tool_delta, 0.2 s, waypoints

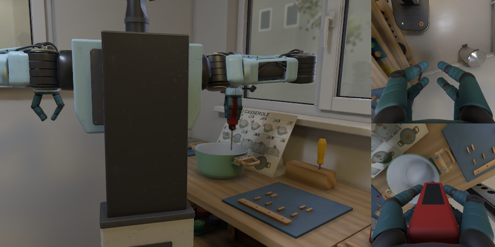R 193 168 1227, -1 100 1, 4 1 -100, 35, tips 20 -26 130, 19 26 130, -19 25 131, -19 -26 131. L -482 155 1061, 0 100 0, -96 0 -27, 16, tips 19 16 131, 19 -16 131, -19 -16 131, -19 16 131. Base. Camera 446, 0 16 99, 100 -1 0

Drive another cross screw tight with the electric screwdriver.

R526544501498500494485t500523492i499464481m499467485r499535483 L500500500500500500499t500500500i500500500m500500500r500500500 B500500500
